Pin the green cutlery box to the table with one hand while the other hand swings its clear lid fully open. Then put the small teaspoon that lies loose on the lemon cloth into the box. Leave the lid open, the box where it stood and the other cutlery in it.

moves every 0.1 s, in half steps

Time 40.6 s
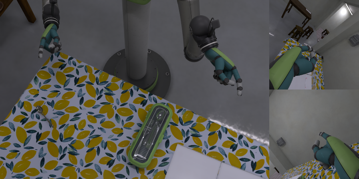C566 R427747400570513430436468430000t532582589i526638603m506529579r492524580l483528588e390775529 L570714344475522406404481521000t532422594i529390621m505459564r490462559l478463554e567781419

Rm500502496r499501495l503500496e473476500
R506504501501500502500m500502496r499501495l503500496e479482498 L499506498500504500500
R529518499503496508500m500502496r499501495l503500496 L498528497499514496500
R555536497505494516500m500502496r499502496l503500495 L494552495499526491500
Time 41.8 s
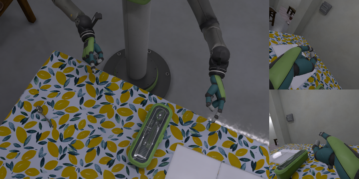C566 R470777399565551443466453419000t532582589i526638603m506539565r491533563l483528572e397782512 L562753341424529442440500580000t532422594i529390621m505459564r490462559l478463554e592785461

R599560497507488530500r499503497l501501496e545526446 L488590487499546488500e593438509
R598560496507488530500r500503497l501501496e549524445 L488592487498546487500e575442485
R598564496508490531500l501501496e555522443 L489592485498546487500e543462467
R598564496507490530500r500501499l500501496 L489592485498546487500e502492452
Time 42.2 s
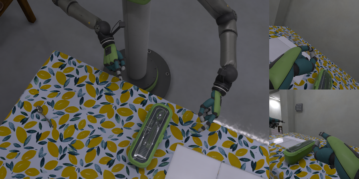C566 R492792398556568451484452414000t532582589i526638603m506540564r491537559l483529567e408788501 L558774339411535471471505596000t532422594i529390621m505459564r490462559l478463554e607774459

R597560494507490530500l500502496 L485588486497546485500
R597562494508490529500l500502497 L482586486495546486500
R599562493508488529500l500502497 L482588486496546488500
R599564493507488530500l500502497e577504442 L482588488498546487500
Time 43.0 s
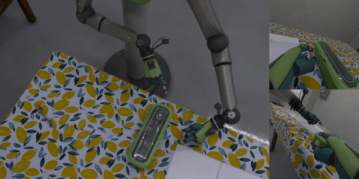C566 R532820395527590466517460410000t532582589i526638603m506540564r490538558l480533559e440790476 L551811336419551529539510592000t532422594i529390621m505459564r490462559l478463554e592773424

R528518497l500502497e517484465 L496526498499514496500
R506504501501500502500l500502497 L498508501
Rl499503498 L500500500500500497500
Rl499502498
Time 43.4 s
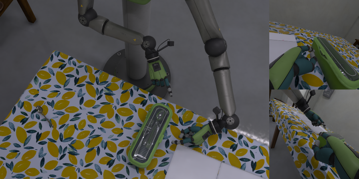C566 R536822395524591467519462409000t532582589i526638603m506540564r490537558l479536555e443788472 L550815336422553534545509589000t532422594i529390621m505459564r490462559l478463554e589772420

R498504494 L497502500
R492516479 L490508503
R487526465 L484514505
R485524466 L477518506
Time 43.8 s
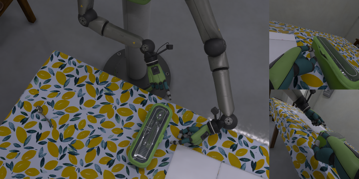C566 R534825391524591467519462409000t532582589i526638603m506540564r490537558l479537554e443787471 L549816336422553533545509589000t532422594i529390621m505459564r490462559l478463554e588772420

R487516472 L471522508
R490510480e492490481 L471520508
R493506487e489486478 L474512509
R494502492e489488481 L475504510
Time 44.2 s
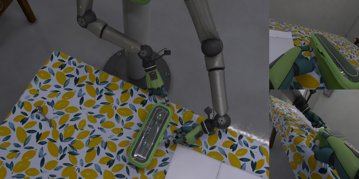C566 R532828386525591467519462409000t532582589i526638603m506540564r490537558l479537554e442785467 L543820338422553533545509589000t532422594i529390621m505459564r490462559l478463554e586775422

R496500495e492492486 L480500510
R498500497 L487498507
R498500497 L494496505
L497490502
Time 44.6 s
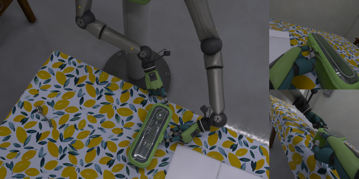C566 R532828385525591467519462409000t532582589i526638603m506540564r490537558l479537554e441784465 L539820339422553533545509589000t532422594i529390621m505459564r490462559l478463554e586777425

L494484502
R499500498i499501499 L494476502498500497500
L492470503495502494500
R499500498 L491466504495502494500i500501501
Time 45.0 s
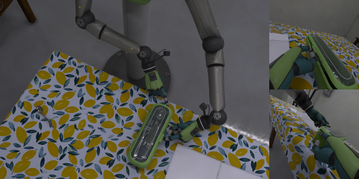C566 R532828385525591467519462410000t532582589i526638603m506540564r490537558l479537554e441784465 L538814340424556533545510589000t532422594i529390621m505459564r490462559l478463554e589777427

R499498498i498502498 L491470504495502494500
R504492502500500500500i497502498 L496482501i500500501
R508484504
R509478499 Li500499500
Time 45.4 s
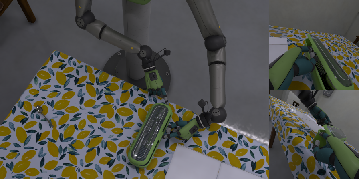C566 R532826385524591467519462410000t532582589i524639602m506540564r490537558l479537554e441784465 L537811340426559532546510588000t532422594i529390622m505459564r490462559l478463554e591776428

R505478489i501500500 Li500501500
R494488477i502499501
R487500472
R489514481i501499501 Li501499499
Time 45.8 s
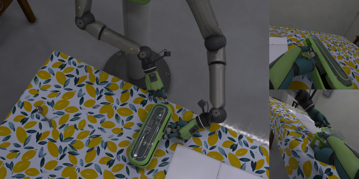C566 R532823381525591467519462410000t532582589i526639603m506540564r490537558l479537554e441782462 L537811340426559532546510588000t532422594i529391622m505459564r490462559l478463554e591776428

R493526490 Li500499499
R498532497e506502501
R501528502i499498502
R501520502i500494506
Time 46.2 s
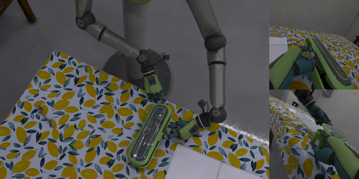C566 R531828380525591466519461410000t532582589i525643597m506540564r490537558l479537554e442782463 L537811340426559532546510588000t532422594i528390621m505459564r490462559l478463554e591776428

Ri500489511
hold
hold
L494486502496502495500
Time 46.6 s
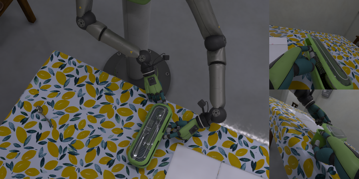C566 R531828380526590465518460410000t532582589i525643598m506540564r490537558l479537554e442783463 L537811340426559532546510588000t532422594i528390621m505459564r490462559l478463554e591776428

L488472504494502492500
L483460507492504489500
L475454510489504488500
L468452513488504487500
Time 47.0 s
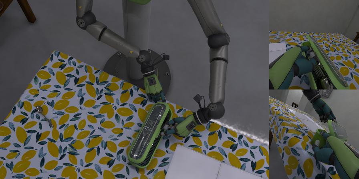C566 R531828379526590465518460410000t532582589i525643598m506540564r490537558l479537554e442783463 L533803342432567530549512586000t532422594i528390621m505459564r490462559l478463554e595774430

L463458517489504485500
L461466518489504485500
L461474518491504487500e514488499
L460480517492504489500
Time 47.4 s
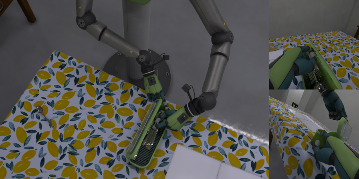C566 R531828380526590465518460410000t532582589i525643598m506540564r490537558l479537554e442783463 L525795346441576526553513584000t532422594i528390621m505459564r490462559l478463554e599772431

L463484517492504489500
L465490516490502490500
L469496515493502490500
L471500514494502492500
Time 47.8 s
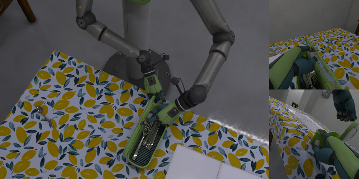C566 R531828380526590465518460410000t532582589i525643598m506540564r490537558l479537554e442783463 L518793350448583522556513582000t532422594i528390621m505459564r490462559l478463554e599771430

L477500509495502494500
L481502508496502495500
L486502505498502497500
L492502503
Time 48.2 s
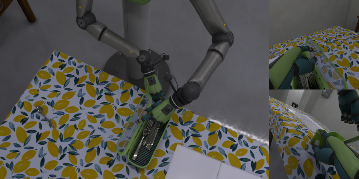C566 R531828380526590465518460410000t532582589i525643598m506540564r490537558l479537554e442783463 L514793351452585520557513581000t532422594i528390621m505459564r490462559l478463554e598772429

hold
hold
hold
R501508504 L525494490494498495500
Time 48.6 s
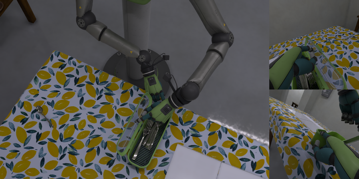C566 R531828380526590465518460410000t532582589i525643598m506540564r490537558l479537554e442783463 L514794351452586520558513581000t532422594i528390621m505459564r490462559l478463554e598772429

R501502504 L554488479487496489500
R502496506 L578482468482494486500
R503492508 L591480462478492484500
R506490508 L597478457477490482500
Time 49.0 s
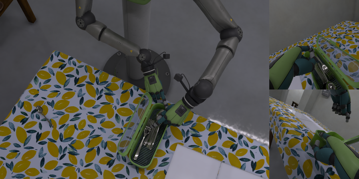C566 R531826380525591466518461410000t532582589i524638604m506540564r490537558l479537554e441782463 L532790343462592505555519581000t532422594i528390621m505459564r490462559l478463554e606766431

R506488508i501493506 L597480460477492482500
R508486511 L598478458476492480500
R509484516i501496503 L597480460476492480500
R511484519 L597480460476492480500
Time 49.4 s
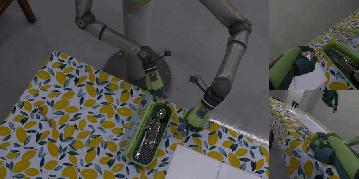C566 R533823383525591467519462409000t532582589i525632608m506540564r490537558l479537554e441782463 L554785333476596485553526581000t532422594i528390621m505459564r490462559l478463554e614759434

R512484521 L597480460477490482500
R511486522 L594480459479490481500
R513486525e501502502 L596480458478492479500
R513486525 L597480460476492480500
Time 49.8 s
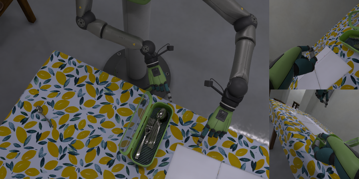C566 R535820388525591467519462410000t532582589i525631609m506540564r490537558l479537554e442783464 L576781324491594468552532579000t532422594i528390621m505459564r490462559l478463554e618754437

R514486522 L595482461477492482500
R511490522 L581484466481492484500
R509492516 L562488473486494488500
R503496508 L532494487493496493500
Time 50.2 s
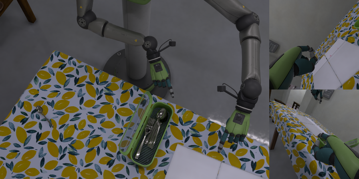C566 R538818392525591467519462410000t532582589i525631609m506540564r490537558l479537554e442784466 L592778317502590456552537577000t532422594i528390621m505459564r490462559l478463554e620752438

hold
R500500500
hold
Rt500500499
Rt499494508i498497503m500500501
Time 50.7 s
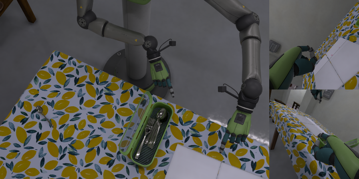C566 R538817392525591467519462410000t532582589i525631609m506540564r490537558l479537554e442784466 L593778316503590456551537578000t532422594i528390621m505459564r490462559l478463554e620752438

Rt497470529i495489509m500501503r500501501l500500501
Rt491438536i492480512m501501505r500500502
Rt487421524i493479511m501502508r500501504l500501503
Rt487438507m500502507r500502507l501500502
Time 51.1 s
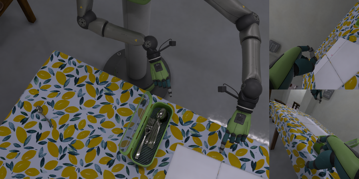C566 R538817392525591467519462410049t521512628i517610622m506542571r490538562l478538556e442784466 L593778316503590456551537578000t532422594i528390621m505459564r490462559l478463554e620752438

Rt492464497i498493503m500502505l500501504
Rt496485496
Rl500501502
R496498501t500504501i500497501
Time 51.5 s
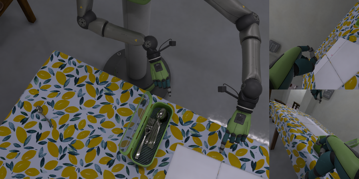C566 R538817392525591467519462410071t515489623i515605624m506543574r490540566l478539560e442784466 L593778316503590456551537578000t532422594i528390621m505459564r490462559l478463554e620752438

R472492503496494505500t500511501i500492501
R445484505494486512500t500515501i500489501
R416478507492480516500t500512500i500488500e399474487
R397476508490476517500t500511500i500487500e379460486
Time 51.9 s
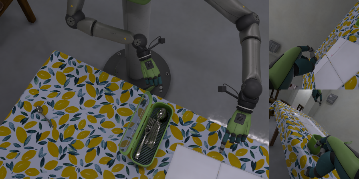C566 R523813393520591464533459415047t515505625i515591625m506543574r490540566l478539560e429782464 L593778316503590456551537578000t532422594i528390621m505459564r490462559l478463554e620752438

R389476504490474517500t500512500i500487500e373448491
R390478501490474517500t500513500i500487500e379440496
R387482498490474520500t500511500i500488500e385432502
R388486495490474520500t500509500i500488500e393424506
